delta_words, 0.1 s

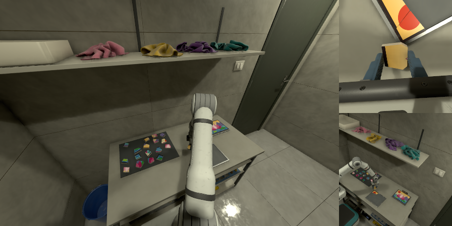R 181 763 631, 0 100 0, -5 0 -100, 45. Base. Camera 824, 0 56 83, 100 0 0

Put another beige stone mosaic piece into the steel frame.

R right 66 down 3 away 2 ccw 14 tipright 1 close 6 B500500500
